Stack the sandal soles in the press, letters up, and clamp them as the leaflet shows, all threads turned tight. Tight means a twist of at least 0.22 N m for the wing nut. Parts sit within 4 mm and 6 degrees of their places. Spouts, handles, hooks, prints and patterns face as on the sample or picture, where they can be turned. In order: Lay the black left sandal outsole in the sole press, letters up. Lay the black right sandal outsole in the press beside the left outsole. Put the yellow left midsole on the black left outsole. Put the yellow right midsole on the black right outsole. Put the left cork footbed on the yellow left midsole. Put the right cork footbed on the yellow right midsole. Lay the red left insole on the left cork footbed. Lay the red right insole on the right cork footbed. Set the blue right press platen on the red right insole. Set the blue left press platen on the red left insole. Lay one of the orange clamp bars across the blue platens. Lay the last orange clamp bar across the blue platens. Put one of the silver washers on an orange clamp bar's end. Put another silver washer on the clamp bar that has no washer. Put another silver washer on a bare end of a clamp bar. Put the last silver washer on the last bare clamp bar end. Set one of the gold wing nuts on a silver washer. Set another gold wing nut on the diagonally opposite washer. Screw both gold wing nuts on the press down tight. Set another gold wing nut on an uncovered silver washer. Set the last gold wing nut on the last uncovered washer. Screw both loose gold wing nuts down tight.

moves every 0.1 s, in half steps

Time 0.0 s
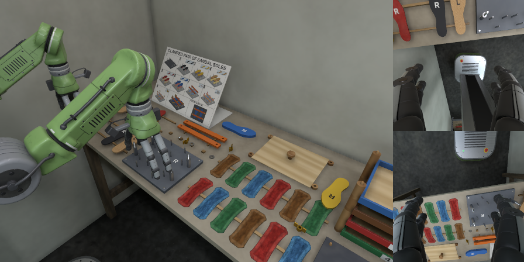C536 R464616385500600500435500576126t518426647i518574647m482574647r482426647e410581337 L391616443500600500565500424126t518574647i518426647m482426647r482574647e333580401

R498498499 L498500499
B504501502
L498498499 B513504507
B526507514
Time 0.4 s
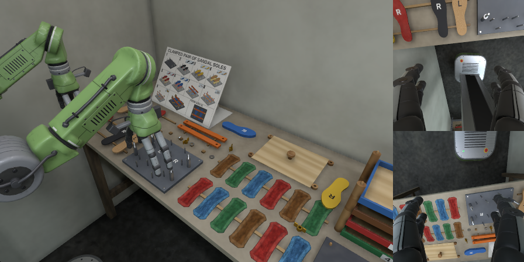C536 R465615388500600501434500575126t518426647i518574647m482574647r482426647e412581339 L391615445500600501566500425126t518574647i518426647m482426647r482574647e333580402

B538510520
B546513524
B550514526
B550514526
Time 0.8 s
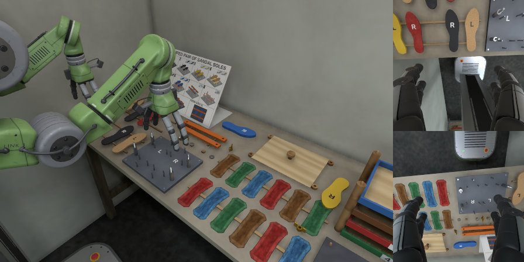C536 R475616415500600500429500570126t518426647i518574647m482574647r482426647e423581360 L397616467500600500571500430126t518574647i518426647m482426647r482574647e341580417

B545513523
B536510519
B525507514
B512503507
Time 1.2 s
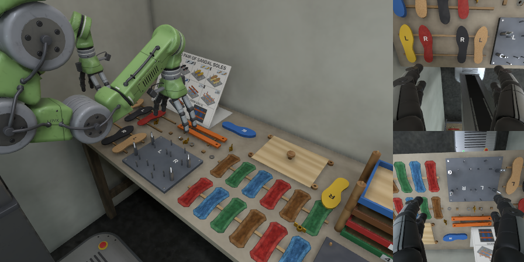C536 R479616434500600500425500567126t518426647i518574647m482574647r482426647e432581377 L399616482500600500575500433126t518574647i518426647m482426647r482574647e346580430

hold
hold
hold
hold
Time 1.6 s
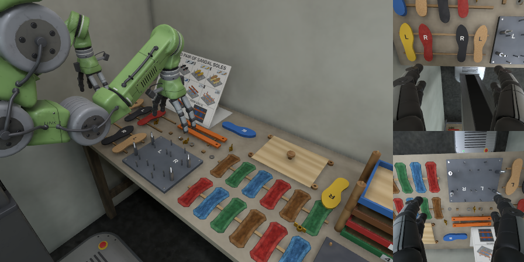C536 R479616432500600500425500567126t518426647i518574647m482574647r482426647e432581378 L398616479500600500575500433126t518574647i518426647m482426647r482574647e346580430

hold
hold
hold
hold
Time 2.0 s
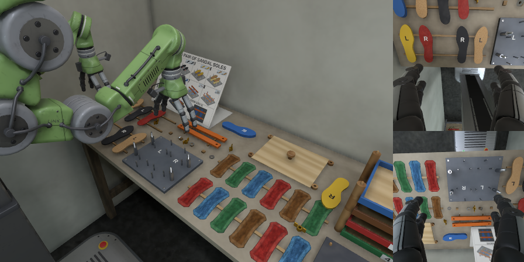C536 R479616434500600500425500567126t518426647i518574647m482574647r482426647e433581378 L399616481500600500575500433126t518574647i518426647m482426647r482574647e347580431

hold
R512498505t500504500i500496500m500496500r500504500 L520500520t500496500i500504500m500504500r500496500
R532498517t500509500i500491500m500491500r500509500 L547506550t500490500i500510500m500510500r500490500
R551500519t500512500i500488500m500488500r500512500 L565518573t500488500i500512500m500512500r500488500
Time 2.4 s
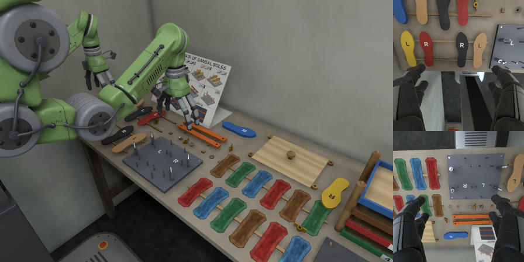C536 R483615435500600500425500567119t518432647i518567647m482567647r482433647e435581381 L405617487500600500575500433119t518567647i518433647m482433647r482567647e352580436

R563500514t500510500i500489500m500489500r500511500 L570530585t500490500i500511500m500511500r500489500
R572498506t500507500i500489500m500489500r500511500 L558548587501498499500t500493500i500511500m500511500r500489500e560520565
R574496496t500506500i500489500m500489500r500511500 L543568582t500494500i500511500m500511500r500489500
R570496489t500505500i500489500m500489500r500511500e543484518 L527584572503498497500t500495500i500511500m500511500r500489500e533532546
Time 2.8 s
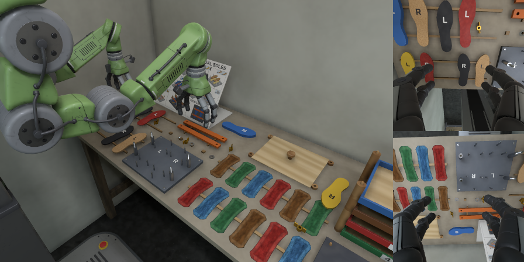C536 R499616436499600500425500567095t518443647i518554647m482554647r482446647e444579387 L417630506499600499575500434095t518557647i518446647m482446647r482554647e365584450

R570494486t500506500i500489500m500489500r500511500 L514590567t500494500i500511500m500511500r500489500
R572496487t500507500i500489500m500489500r500511500e544480514 L506598564503498497500t500493500i500511500m500511500r500489500e510524520
R570496489t500508500i500489500m500489500r500511500 L506598564t500492500i500511500m500511500r500489500
R564496491t500509500i500496500m500496500r500504500 L508594560503498497500t500492500i500511500m500511500r500489500
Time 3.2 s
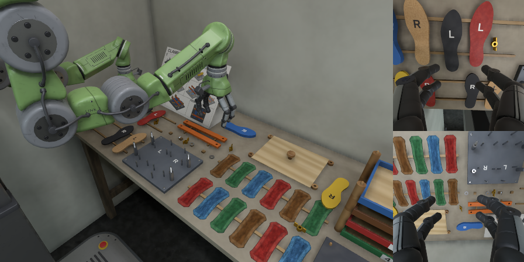C536 R515615434499600500425500567074t518451647i518541647m482541647r482459647e454575390 L419650520499600499576500435074t518549647i518459647m482459647r482541647e371589459

R557498492t500509500i500495500m500495500r500505500 L507584553t500491500i500505500m500505500r500495500
R547498493t500509500i500496500m500496500r500504500 L503566543t500491500i500504500m500504500r500496500
R536498492t500499500i500499500m500499500r500501500 L501546528t500491500
R519496494t500506499i500485498m500485498r500515498 L498524513t500498500i500508499m500508499r500492499
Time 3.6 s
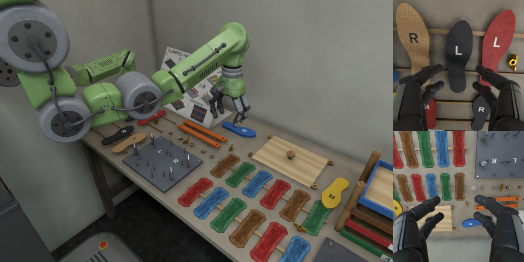C536 R525615433499600500425500567064t518458647i518538647m482538647r482462647e462573393 L421663528500600500576500435059t518538647i518464647m482464647r482536647e374591466

Rt500502500i500499500m500499500r500501500 L497508503t500488498i500522495m500522495r500478495
Rt500508499i500490498m500490498r500510498 Lt500497499i500503499m500503499r500497499
Rt500502500i500506500m500506500r500494500 Lt500498500i500494501m500494501r500506501
hold
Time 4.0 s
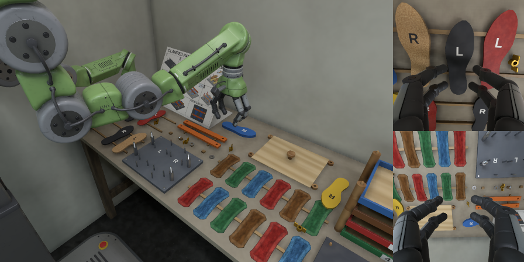C536 R525615432500600500425500567053t518464646i518532646m482532646r482468646e462573393 L420664528500600501576500435049t518534646i518469646m482469646r482531646e374592466

Ri500506501m500506501r500494501
L497504500t500501500
L497512500
L497518500
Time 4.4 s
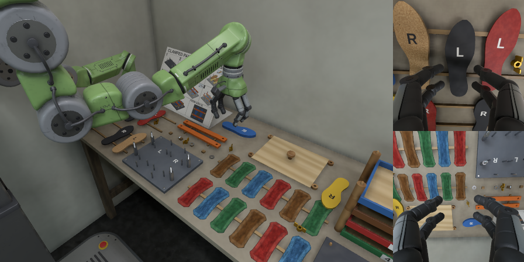C536 R525615433500600500425500567058t518463647i518537647m482537647r482463647e462573393 L420666528500600500576500435055t518535647i518465647m482465647r482535647e374592466

L497520500
L497520500
L497516500
L499508499500500500500
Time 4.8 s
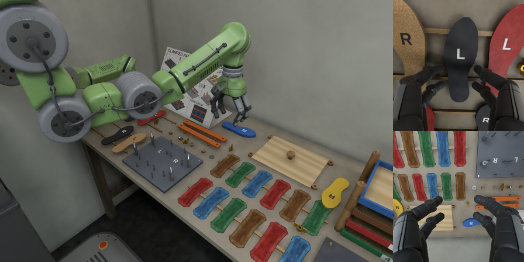C536 R525615433500600500425500567058t518463647i518537647m482537647r482463647e462573393 L420669529500600500576500435055t518535647i518465647m482465647r482535646e375593467

Le501516504
Le501516501
hold
hold
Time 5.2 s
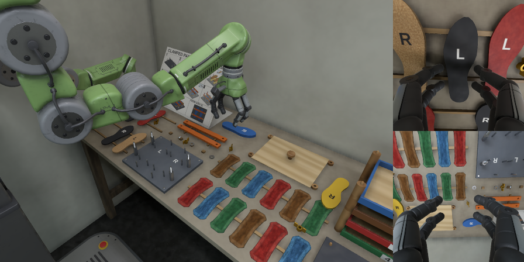C536 R525615433500600500425500567058t518463647i518537647m482537647r482463647e462573393 L420669529500600500576500435055t518535647i518465647m482465647r482535646e375595467

hold
L496504498500500500500t500494500i500506500m500506500r500495500
Lt500489500i500511500m500511500r500489500
Lt500488500i500512500m500512500r500488500
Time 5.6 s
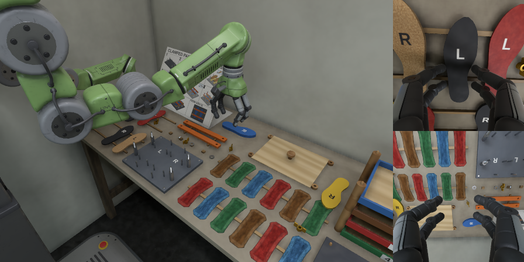C536 R525615432500600500425500567058t518463647i518537647m482537647r482463647e462573393 L420669529501600500576499435043t518529647i518470647m482471647r482532646e375595467

Lt500497499i500505499m500505499r500493499
Lt500495498i500511497m500508497r500491498
Lt500490496i500518494m500513495r500488496
Lt500489497i500516495m500512496r500489497
L497498497t500494499i500509498m500504499r500496500
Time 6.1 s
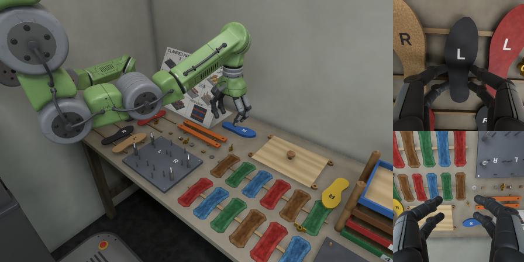C536 R525615433500600500425500567058t518463647i518537647m482537647r482463647e462573393 L420670529501600500576500435040t518528646i518473646m482476645r482526645e374595467

L499474496t500496499i500505499m500500501r500499500
L502446487
L516432454t500495499i500507499m500505499r500493499
L529436418t500495500i500507499m500508498r500491499
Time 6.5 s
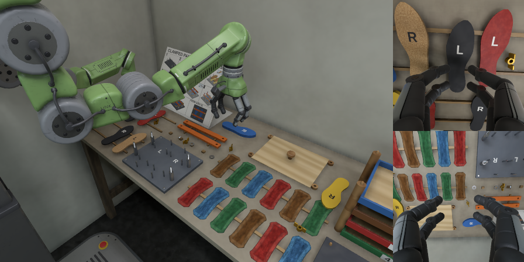C536 R525615433500600500425500567058t518463647i518537647m482537647r482463647e462573393 L422661525501600500576500435030t518524645i518478645m482477646r482524645e373594463

L537454397t500502502i500499502m500500501r500501502
L526478429499502501500t500502501i500499501m500500501r500501501
L509494474t500502501i500496502m500495502r500504502
hold
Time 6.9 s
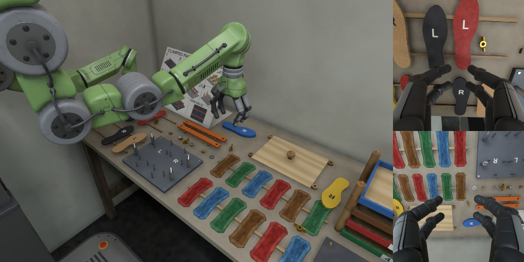C536 R525615432500600500425500567058t518463647i518537647m482537647r482463647e462573393 L427654510500600501576500435029t518524646i518479646m482479646r482522646e372594456

hold
Li500499500m500499500
hold
Lt500501500i500498500m500499500r500501500
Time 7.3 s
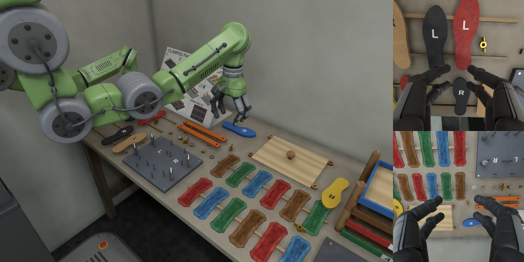C536 R525615433500600500425500567058t518463647i518537647m482537647r482463647e462573393 L427655511500600500576500435030t518523646i518478647m482477646r482523647e372594456

L491508514t500507500i500493500m500493500r500506500
L482522537500502500500t500511500i500488500m500489500r500511499
L477534552500506500500i500490500m500490500
L474538558501508499500
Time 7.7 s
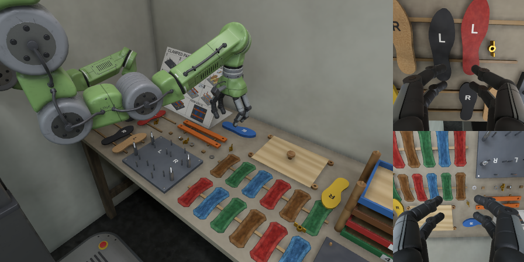C536 R525615432500600500425500567058t518463647i518537647m482537647r482463647e462573393 L424659517500600500574500433048t518532646i518468647m482468647r482532646e373594460

L474532552r500503500
L479524543501502499500
L487514525
hold
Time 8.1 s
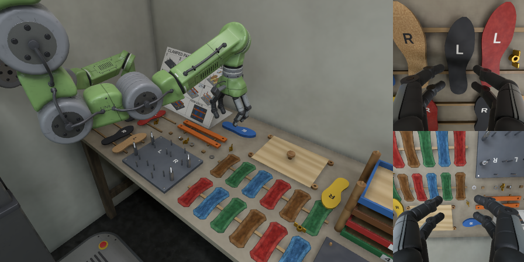C536 R525615433500600500425500567058t518463647i518537647m482537647r482463647e462573393 L420665527500600500573500431052t518534646i518466647m482466647r482534646e374594465

hold
hold
hold
hold
hold
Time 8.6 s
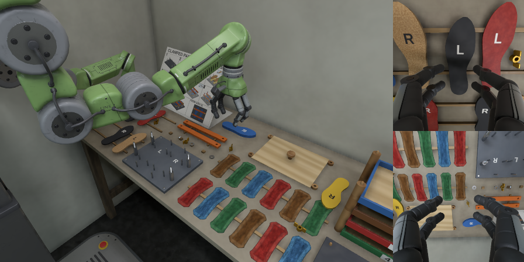C536 R525615433500600500425500567058t518463647i518537647m482537647r482463647e462573393 L420665527500600500573500431052t518534646i518466647m482466647r482534646e374594465

L496498498
hold
hold
L499508499
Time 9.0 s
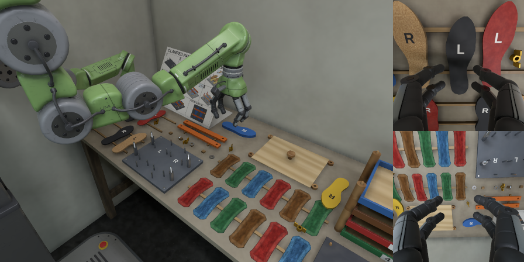C536 R525615433500600500425500567058t518463647i518537647m482537647r482463647e462573393 L420665527500600500573500431052t518534646i518466647m482466647r482534646e373594465

L500516497
L500520497
L499520499
L499516501500502500500
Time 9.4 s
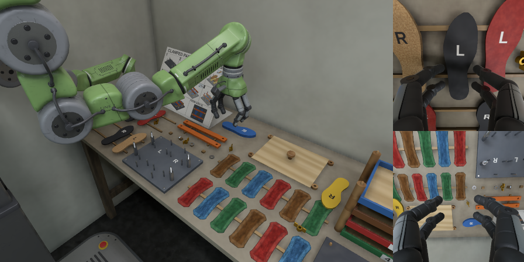C536 R525615433500600500425500567058t518463647i518537647m482537647r482463647e462573393 L420670527500600500573500431052t518534646i518466647m482466647r482534646e374595465

L497510500
L499504499500500500500
hold
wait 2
Lt500495500i500506500m500506500r500495500
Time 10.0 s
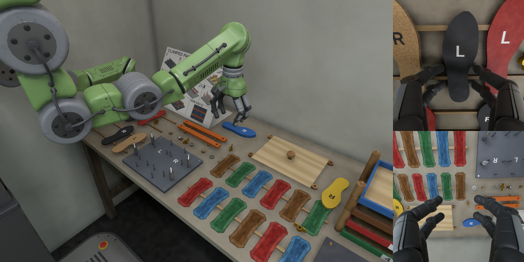C536 R525615433500600500425500567058t518463647i518537647m482537647r482463647e462573393 L420671527500600500572500431052t518534646i518466647m482466647r482534646e374595466

L499500499t500489500i500511500m500511500r500489500
Lt500497500i500505500m500504500r500496500
Lt500496499i500509498m500508498r500492498
Lt500492497i500515495m500511496r500487496
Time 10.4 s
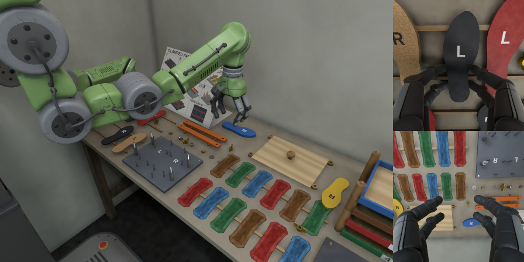C536 R525615433500600500425500567058t518463647i518537647m482537647r482463647e462573393 L420671527500600500572500431043t518529646i518471647m482473646r482529646e374595466

L497496500t500490497i500516495m500514496r500486496
L501482507m500512497
L506472516i500514496
L510486520m500510497
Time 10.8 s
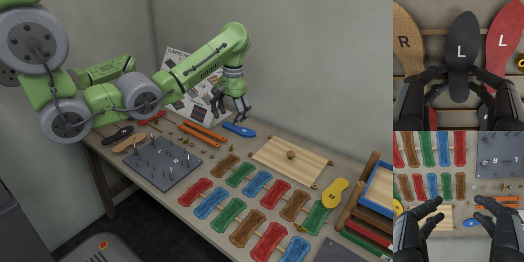C536 R525615433500600500425500567058t518463647i518537647m482537647r482463647e462573393 L421668529500600500572500431039t518528646i518473646m482475645r482527646e375594467

L510510520
L506516513
L501512504
L497506500
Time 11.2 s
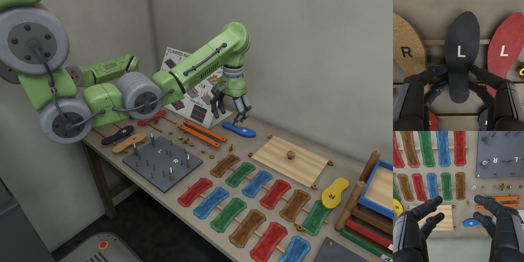C536 R525615433500600500425500567058t518463647i518537647m482537647r482463647e462573393 L423670532500600499572500431039t518528646i518473646m482475645r482527645e377593471

L496506498
hold
hold
Lt500494498i500510497m500507498r500491498
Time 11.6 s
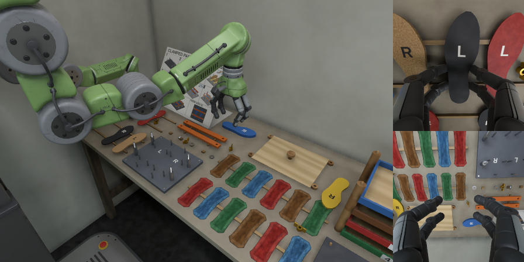C536 R525615432500600500425500567058t518463647i518537647m482537647r482463647e462573393 L423670532500600500572500431039t518528646i518473646m482475645r482527645e377593471

L496504498t500498500i500503500m500503500r500497500
Lt500501500i500499500m500499500r500501500
Lt500501500i500499500m500499500r500501500
L497502497t500502500i500498500m500498500r500502500
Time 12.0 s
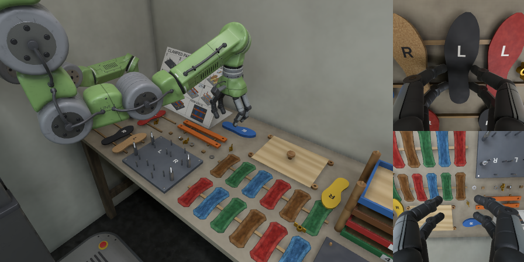C536 R525615433500600500425500567058t518463647i518537647m482537647r482463647e462573393 L422670532500600500572500431043t518529646i518471646m482474645r482528645e377593471

L497498497t500502500i500498500m500497501r500503501
L500486497t500506500i500494500m500492501r500506501
L501474499i500494500m500490501r500508501
L505470503m500493501r500505501
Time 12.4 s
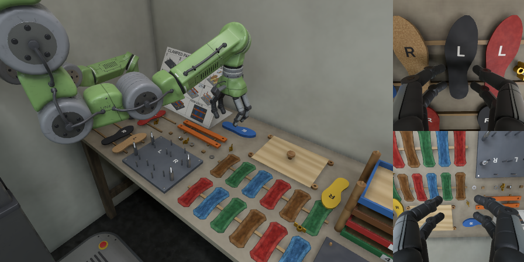C536 R525615433500600500425500567058t518463647i518537647m482537647r482463647e462573393 L423667532500600500572500431052t518534646i518467646m482468646r482533646e377592470

L509474508
L507484507
hold
Lt500500501
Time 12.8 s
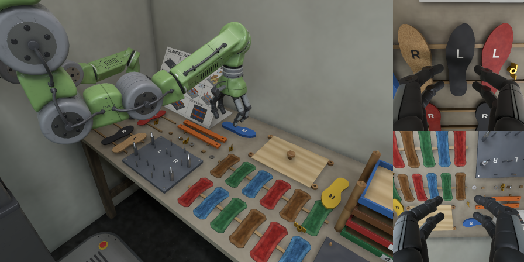C536 R525615433500600500425500567058t518463647i518537647m482537647r482463647e462573393 L424664533500600500572500431055t518536646i518465646m482464647r482536647e378591472

L499498499
L499500499500502500500
L499508499
L497516500500502500500
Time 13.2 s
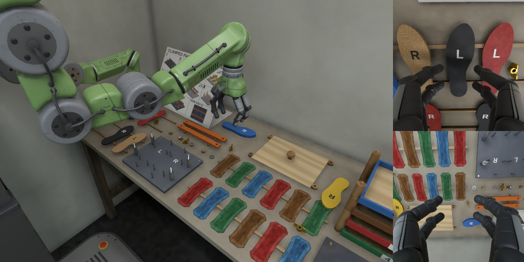C536 R525615433500600500425500567058t518463647i518537647m482537647r482463647e462573393 L424665533500600500572500430055t518536647i518465646m482464647r482536647e379591472

L497522500
L499522499500502500500
L497518497
L499512499
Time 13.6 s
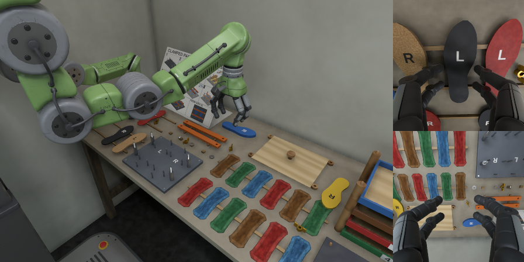C536 R525615433500600500425500567058t518463647i518537647m482537647r482463647e462573393 L424670533499600499571500429055t518536647i518465646m482464647r482536647e379592473

hold
L499500499
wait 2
Lt500497500i500502501m500503500r500497500
L497500500t500491500i500508501m500508500r500492500
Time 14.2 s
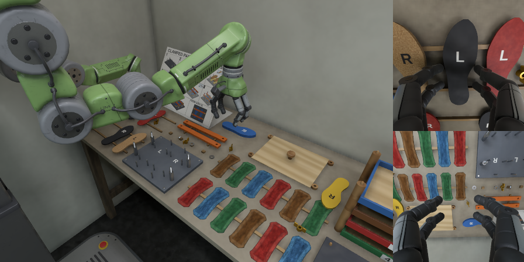C536 R525615433500600500425500567058t518463647i518537647m482537647r482463647e462573393 L424670533500600500571500429055t518535647i518465646m482465647r482536647e379592473

Lt500488500i500512500m500512500r500488500
Lt500495500i500505500m500504500r500495500
Lt500497499i500506498m500504499r500496499
Lt500492497i500513496m500508497r500492497
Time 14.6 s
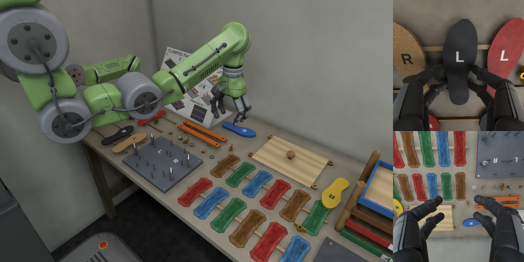C536 R525615433500600500425500567058t518463647i518537647m482537647r482463647e462573393 L424671533500600500571500429046t518530647i518468647m482472647r482528647e379592473

Lt500489496i500517495m500514496r500487496
L499494496m500512497
L500474484r500489497
L502452466
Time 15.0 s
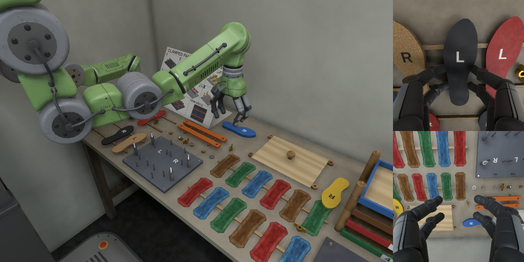C536 R525615433500600500425500567058t518463647i518537647m482537647r482463647e462573393 L424669532500600500571500429043t518529646i518470646m482474645r482525646e378592471

L505442434
L513442403500498500500
L522450387
L531462381
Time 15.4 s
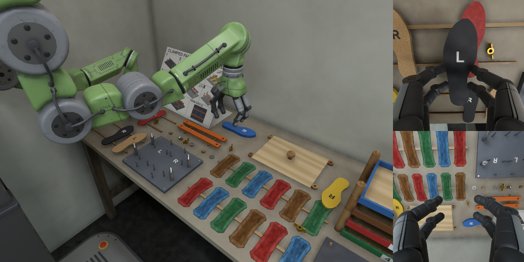C536 R525615433500600500425500567058t518463647i518537647m482537647r482463647e462573393 L427657514500600501571500430042t518529646i518470646m482474645r482525645e373594458

L538472380499498501500
L543476382
L545478382497498500500
L545478382497496500500
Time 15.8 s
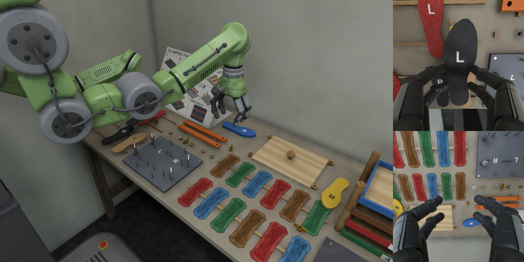C536 R525615433500600500425500567058t518463647i518537647m482537647r482463647e462573393 L436651489500600501572501431042t518529646i518470646m482474645r482525645e371595447

L543476382
L541476381
L543480379499498499500
L544488384
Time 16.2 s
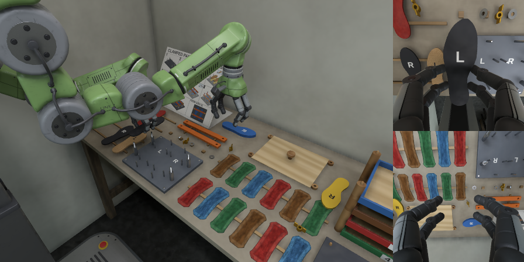C536 R525615433500600500425500567058t518463647i518537647m482537647r482463647e462573393 L446647463500600501574501432042t518529646i518470646m482474645r482525645e373595441

L537516403
L526546426499498501500
L512558460
L502554487
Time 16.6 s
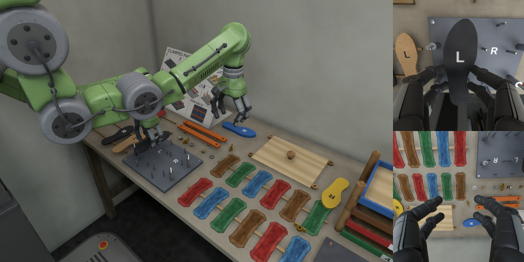C536 R525615432500600500425500567058t518463647i518537647m482537647r482463647e462573393 L452654448499600501574501433042t518529646i518470646m482474645r482525645e376597438

L497534500
hold
hold
hold
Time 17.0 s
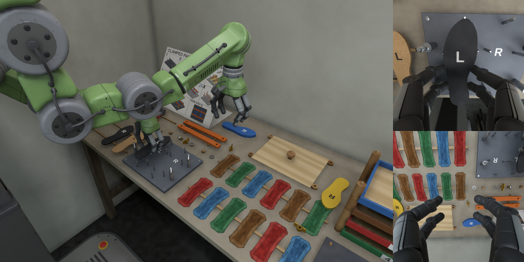C536 R525615433500600500425500567058t518463647i518537647m482537647r482463647e462573393 L452659448499600500574501433042t518529646i518470646m482474645r482525645e376599438

L499506499500502497500
L500514500
L499526499
L497536500
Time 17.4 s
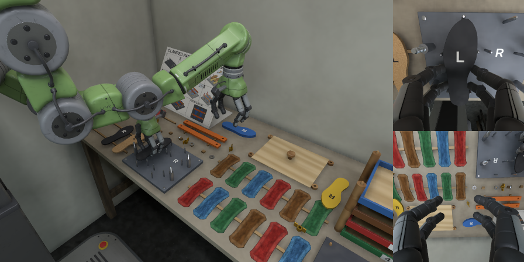C536 R525615432500600500425500567058t518463647i518537647m482537647r482463647e462573393 L452662448500600500574500432042t518529646i518470646m482474645r482525645e375600438

L497536500
L499528501
L497514500
L497504500
